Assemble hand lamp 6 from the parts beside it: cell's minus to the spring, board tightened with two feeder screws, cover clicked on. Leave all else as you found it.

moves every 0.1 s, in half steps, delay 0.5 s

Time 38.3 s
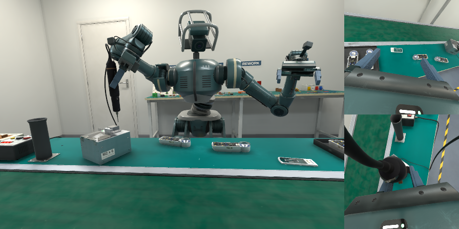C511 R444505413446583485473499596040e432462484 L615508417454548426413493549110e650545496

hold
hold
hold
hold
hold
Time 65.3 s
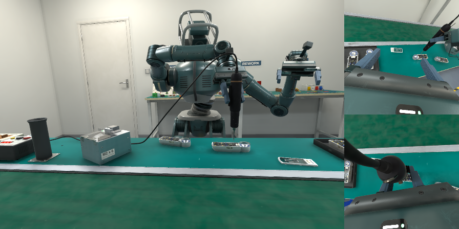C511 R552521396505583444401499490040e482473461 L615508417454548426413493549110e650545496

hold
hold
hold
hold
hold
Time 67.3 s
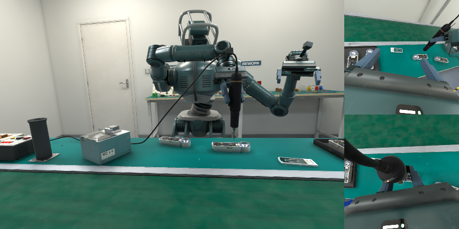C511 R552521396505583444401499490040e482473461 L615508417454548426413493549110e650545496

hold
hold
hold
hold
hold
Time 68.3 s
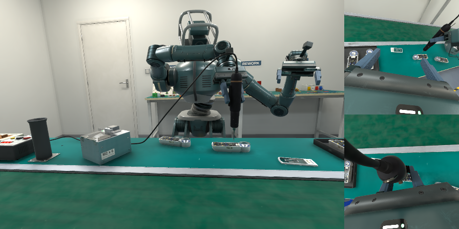C511 R552521396505583444401499490040e482473461 L615508417454548426413493549110e650545496

hold
hold
hold
hold
hold
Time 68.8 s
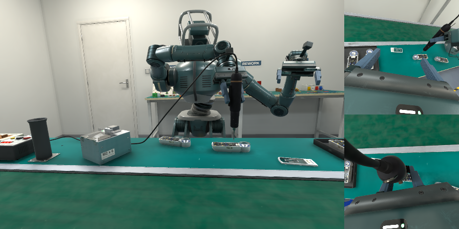C511 R552521396505583444401499490040e482473461 L615508417454548426413493549110e650545496

hold
hold
hold
hold
hold
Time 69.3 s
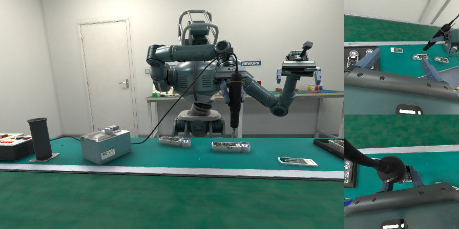C511 R552521396505583444401499490040e482473461 L615508417454548426413493549110e650545496

R500504500
R500510500499500498500
R502516499
R500514500
R500510500
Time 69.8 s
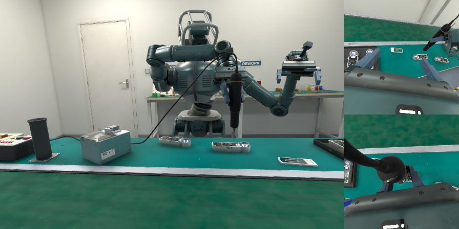C511 R552521396505583444401499490040e482473461 L615508417454548426413493549110e650545496

R500504500
R500500500
hold
hold
hold
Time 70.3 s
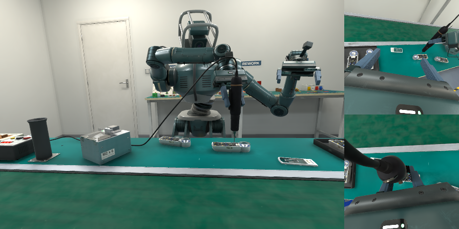C511 R552525396506583444401500490040e482475460 L615508417454548426413493549110e650545496

hold
hold
hold
hold
hold
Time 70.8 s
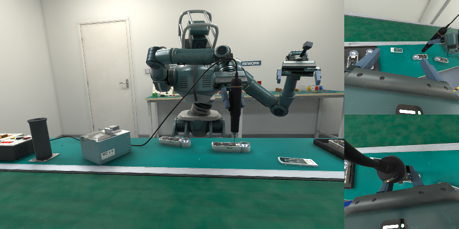C511 R552526396506583444401500490040e482475460 L615508417454548426413493549110e650545496

hold
hold
hold
hold
hold
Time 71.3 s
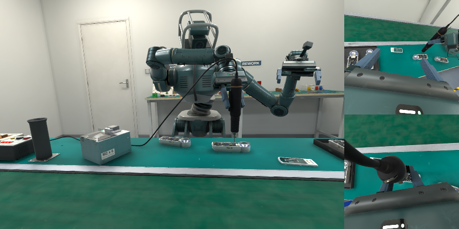C511 R552526396506583444401500490040e482475460 L615508417454548426413493549110e650545496

hold
hold
hold
hold
hold
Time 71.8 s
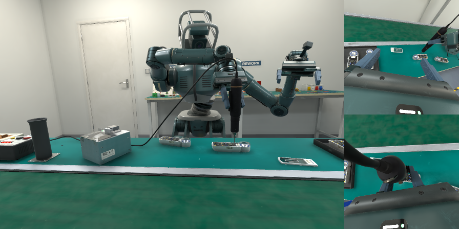C511 R552526396506583444401500490040e482475460 L615508417454548426413493549110e650545496

hold
hold
hold
hold
hold
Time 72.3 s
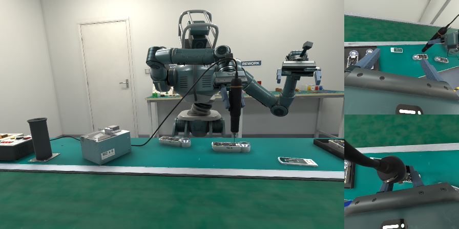C511 R552526396506583444401500490040e482475460 L615508417454548426413493549110e650545496

hold
hold
hold
hold
hold
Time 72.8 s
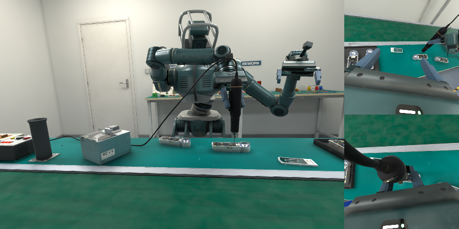C511 R552526396506583444401500490040e482475460 L615508417454548426413493549110e650545496

hold
hold
hold
hold
hold
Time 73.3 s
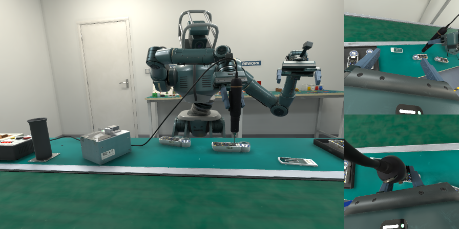C511 R552526396506583444401500490040e482475460 L615508417454548426413493549110e650545496

hold
hold
hold
hold
hold
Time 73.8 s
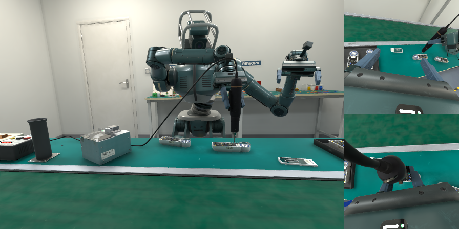C511 R552526396506583444401500490040e482475460 L615508417454548426413493549110e650545496

hold
hold
hold
hold
hold
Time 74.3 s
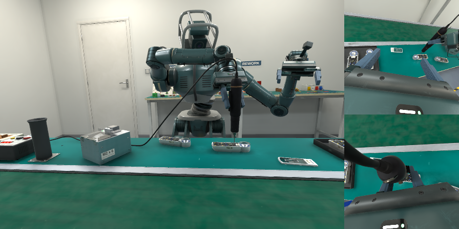C511 R552526396506583444401500490040e482475460 L615508417454548426413493549110e650545496

hold
hold
hold
hold
hold
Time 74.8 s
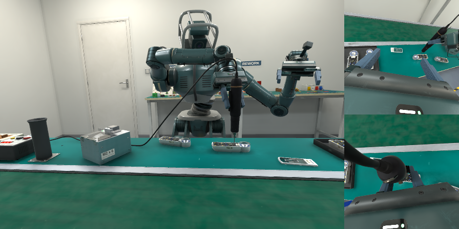C511 R552526396506583444401500490040e482475460 L615508417454548426413493549110e650545496

hold
hold
hold
hold
hold
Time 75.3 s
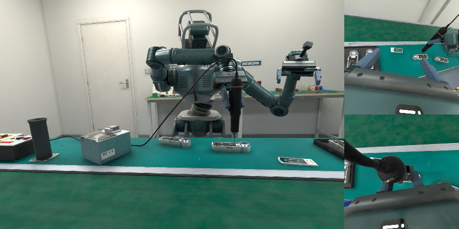C511 R552526396506583444401500490040e482475460 L615508417454548426413493549110e650545496

hold
hold
hold
R501500502
R501502502
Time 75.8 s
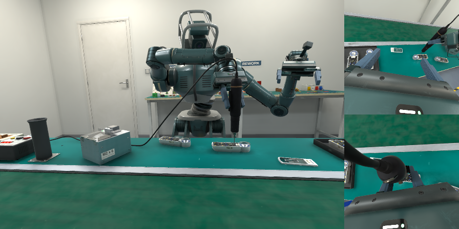C511 R552526396506583444401500490040e482475460 L615508417454548426413493549110e650545496

R500506500
R500508500
R499510502
R499512502
R500516500
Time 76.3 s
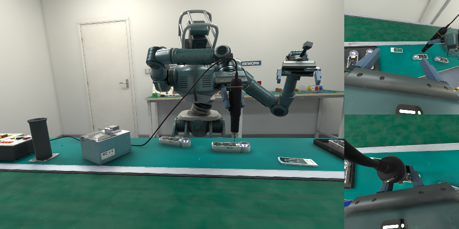C511 R552526396506583444401500490040e482475460 L615508417454548426413493549110e650545496

R500518500
R500518500
hold
hold
hold
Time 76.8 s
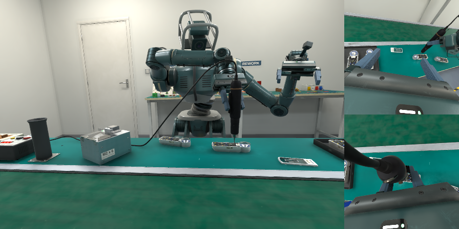C511 R552528396506582443401500490040e481476460 L615507417454548426413493549110e650545496

R500482500
R494450502502502499500
R468428505500514500500
R434432510498524501500
R408456513500534500500
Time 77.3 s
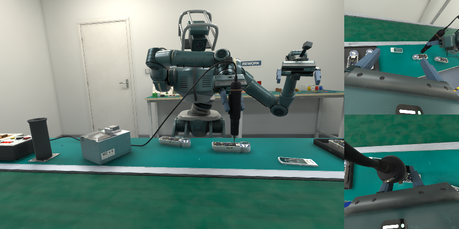C511 R552528396506582443401500490040e481476460 L615507417454548426413493549110e650545496

R394474515500540500500
R387482519500542500500
R387484519500542500500
R386486517501542502500
R387486519501544502500
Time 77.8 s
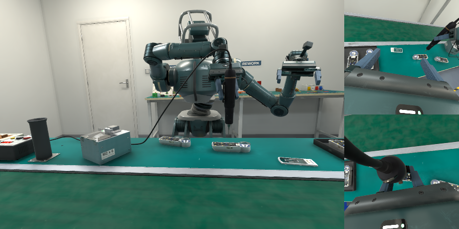C511 R543516397499582443400500502040e474468463 L615508417454548426413493549110e650545496

R385484520500544500500
R385484520500544500500
R389484518501542502500e454486527
R389484518501542502500e456488529
R389484518500542500500e456492529
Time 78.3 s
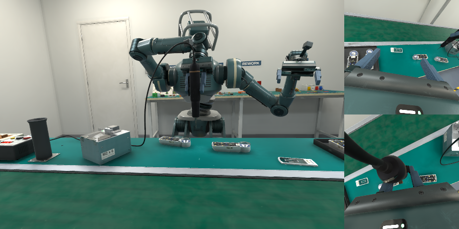C511 R512511401478583448408500540040e458463468 L615508417454548426413493549110e650545496

R391484518500542500500
R389484518501542502500
R393484519501540502500
R393484519498542501500
R401488517498542501500
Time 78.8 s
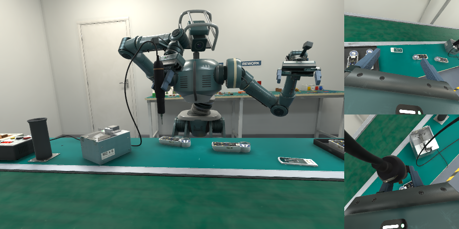C511 R482508406459583461431500573040e444461476 L615508417454548426413493549110e650545496

R432500511501528502500
R468512505
R492510502
R501502502500500500500
hold
